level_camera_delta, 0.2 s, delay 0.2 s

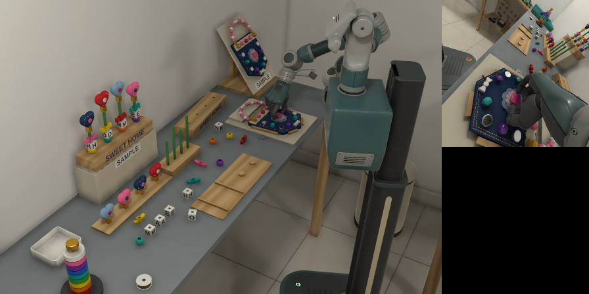R 224 1125 1821, -1 100 0, -57 -1 -82, 17, tips 17 25 106, 17 69 108, 6 45 62, -10 43 56, -22 42 51. Base. Camera 1155, 0 57 82, 100 0 0

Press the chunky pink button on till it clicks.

R500496500500500500501t500499500i500500500m500498510r500498508l500498506 B500500500
